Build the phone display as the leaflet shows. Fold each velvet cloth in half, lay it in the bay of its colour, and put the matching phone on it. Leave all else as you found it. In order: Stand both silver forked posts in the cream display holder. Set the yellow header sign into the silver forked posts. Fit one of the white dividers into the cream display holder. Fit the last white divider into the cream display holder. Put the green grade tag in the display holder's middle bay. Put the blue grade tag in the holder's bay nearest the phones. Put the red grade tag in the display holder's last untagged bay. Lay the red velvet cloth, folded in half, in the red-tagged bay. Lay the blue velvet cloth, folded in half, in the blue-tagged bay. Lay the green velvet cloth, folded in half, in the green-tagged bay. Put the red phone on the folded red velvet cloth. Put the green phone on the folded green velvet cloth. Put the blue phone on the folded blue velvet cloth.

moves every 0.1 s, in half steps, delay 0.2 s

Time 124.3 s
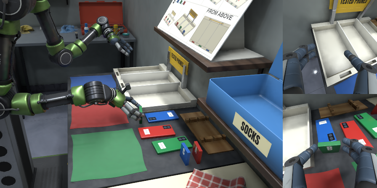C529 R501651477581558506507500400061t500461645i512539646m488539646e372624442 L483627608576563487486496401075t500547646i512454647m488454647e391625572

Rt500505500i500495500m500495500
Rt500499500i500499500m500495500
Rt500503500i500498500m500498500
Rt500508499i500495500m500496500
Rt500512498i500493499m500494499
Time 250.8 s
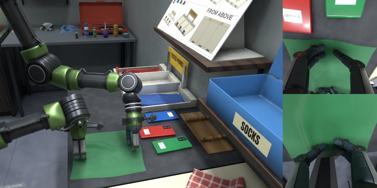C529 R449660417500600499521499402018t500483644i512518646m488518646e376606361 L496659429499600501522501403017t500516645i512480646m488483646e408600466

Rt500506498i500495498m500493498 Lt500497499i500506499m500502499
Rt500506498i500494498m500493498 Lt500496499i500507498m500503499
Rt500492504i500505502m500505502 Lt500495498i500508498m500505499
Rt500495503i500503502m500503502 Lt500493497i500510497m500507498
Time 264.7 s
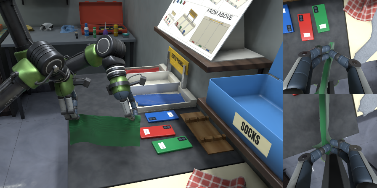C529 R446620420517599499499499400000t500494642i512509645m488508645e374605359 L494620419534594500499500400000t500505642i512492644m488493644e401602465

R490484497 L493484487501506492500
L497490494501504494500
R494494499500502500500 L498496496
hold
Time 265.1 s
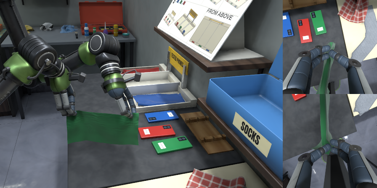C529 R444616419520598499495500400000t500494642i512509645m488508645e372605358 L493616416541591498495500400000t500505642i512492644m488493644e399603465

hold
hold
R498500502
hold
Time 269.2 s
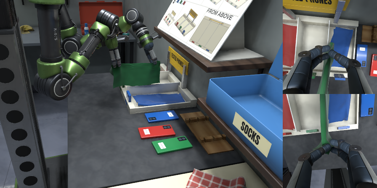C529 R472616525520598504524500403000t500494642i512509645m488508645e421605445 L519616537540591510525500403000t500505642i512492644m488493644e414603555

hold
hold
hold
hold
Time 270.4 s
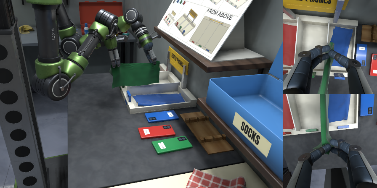C529 R471616525520598505524500403000t500494642i512509645m488508645e421605445 L518616536540591511525500403000t500505642i512492644m488493644e414603555

L500500500
hold
hold
hold
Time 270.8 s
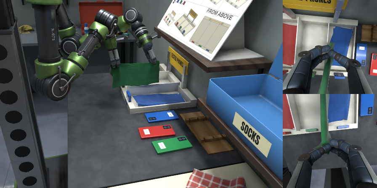C529 R471615524520598505524500403000t500494642i512509645m488508645e421605445 L518616536540591510525500403000t500505642i512492644m488493644e414603555

hold
hold
hold
R504500496 L504502500
R511500493500498500500 L510502501
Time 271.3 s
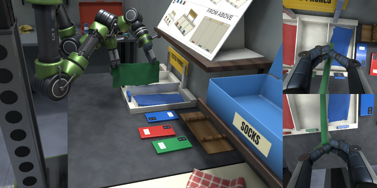C529 R471615524520598505524500403000t500494642i512509645m488508645e421605445 L518616536540591510525500403000t500505642i512492644m488493644e414603555

R521502488500496500500 L518504502
R530504485500494500500 L524506502
R538504480500492500500 L532508501
R547506476500492500500 L538508502
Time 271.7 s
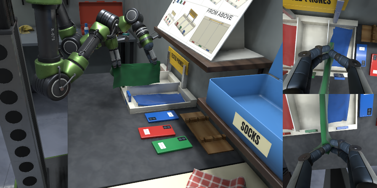C529 R473616524520598505525500403000t500494642i512509645m488508645e421605445 L519616536540591510525500403000t500505642i512492644m488493644e415602555

R551506473500492500500 L542510502
R553508471500492500500 L542510504
R555508473500492498500 L544510502
R555508475500492498500 L544512502
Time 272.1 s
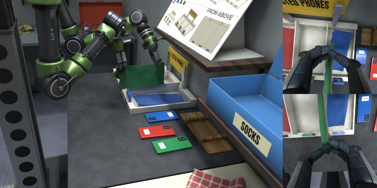C529 R480617520519598506529500404000t500494642i512509645m488508645e422605447 L525618537540591511525500403000t500505642i512492644m488493644e420601554

R557510477500492500500 L544514500
R557514477500492500500 L546516501
R556516479498492500500 L546516501
R554518479 L544516500
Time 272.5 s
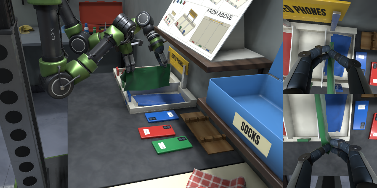C529 R489618516519598507533500406000t500494642i512509645m488508645e424606451 L532620537540591511525500403000t500505642i512492644m488493644e425599554

R548522483500494498500 L540518500
R540528486 L534520499
R527534489 L524522500
R519538494 L514522499
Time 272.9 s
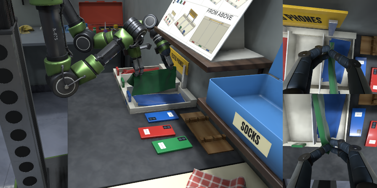C529 R499621512519598507537500407000t500494641i512508645m488507645e428606453 L540623537540591511525500403000t500505642i512492644m488493644e431596554

R510538497 L508518501
R504534498 L504516500
R502528498 L504512500
R500522498 L502510500
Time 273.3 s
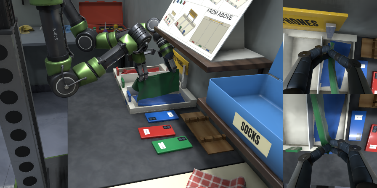C529 R503627511519598508538500407000t500494641i512508645m488507645e428606453 L544627537540591511525500403000t500505642i512492644m488493644e433595554

hold
hold
hold
hold
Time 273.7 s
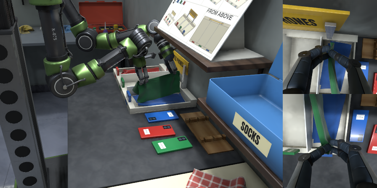C529 R504631511519598508538500407000t500494641i512508645m488507645e427606453 L544629537540591511525500403000t500505642i512492644m488493644e433595554

hold
hold
hold
hold
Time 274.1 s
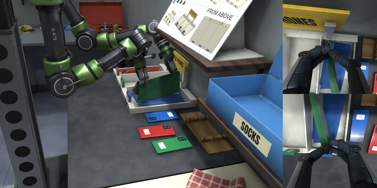C529 R504631511519598508538500407000t500494641i512508645m488507645e427606453 L544629537540591510525500403000t500505642i512492644m488493644e433595554

R498500504
R495500510500502500500 L500500504
R492500517500504500500 L499500506
R489500525500506500500 L499500510
R487500533500508500500 L499500512
R486498539500508500500 L499500514
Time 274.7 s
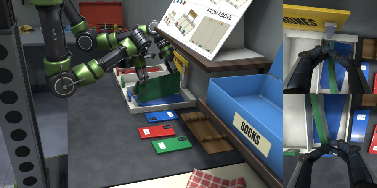C529 R503631512519598508537500407000t500494641i512508645m488507645e427606453 L545629537540591511525500403000t500505642i512492644m488493644e433595554

R486498543500508500500 L499500514
R485498545500510500500 L501500514
R485498547500510500500 L498500516
R485498547500510500500 L498500518
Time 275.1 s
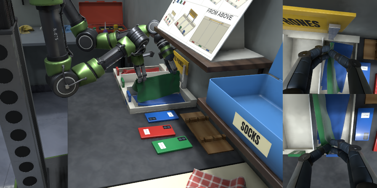C529 R502631518520598507533500406000t500494641i512508645m488507645e428606454 L545629539540591511525500403000t500505642i512492644m488493644e433595555

R483500547500508500500 L496502520
R484502545500506500500 L494504521
R484504545500506500500 L492506523
R485504545502504500500 L491508527
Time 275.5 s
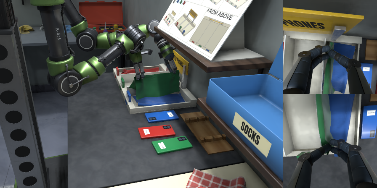C529 R500631526520598505527499404000t500494641i512508645m488507645e430606455 L545629542540591511525500403000t500505642i512492644m488493644e433595555

R486508543504504500500 L491512529502500500500
R486514539 L491518531504500500500
R486522537504500500500 L491524531
R488524537506500501500 L491526533506500501500
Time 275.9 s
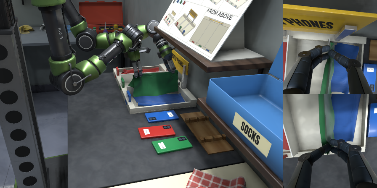C529 R498631533520598505525500403000t500494641i512508645m488507645e432606457 L544631546540591511525501403000t500505642i512492644m488493644e432596557

R488526535506500503500 L489530533506500501500
R489528533508500503500 L489530533506500501500
R489532531508500503500 L489532531508500501500
R489534527510500501500 L491532527510500501500
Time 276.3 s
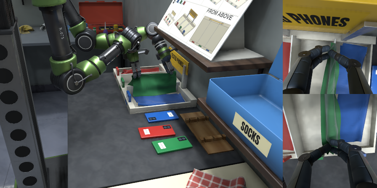C529 R496635539519598507524502403000t500494641i512508645m488507645e432605458 L542635552539591513525503403000t500505642i512492644m488493644e430597558

R492532523510500501500 L493532525510500503500
R492530521510500501500 L494530521508500503500
R492526517508500503500 L494526518508500501500
R492524515506500503500 L495522514506500501500
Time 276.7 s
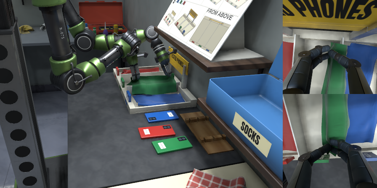C529 R495641544518598512524507403000t500494641i512508645m488507645e432605458 L541641556538591517524508403000t500505642i512492644m488493644e429597559

R495518512 L495516512506500501500
R495514508504498500500 L497510508
R495508506 L498506504
R496504502
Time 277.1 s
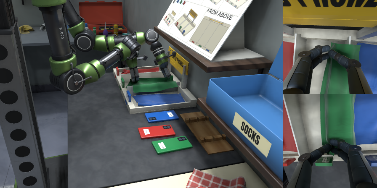C529 R494645547517597515523511403000t500494641i512508645m488507645e432605458 L540645559538590520524512404000t500505642i512492644m488493644e429597559

hold
hold
hold
hold
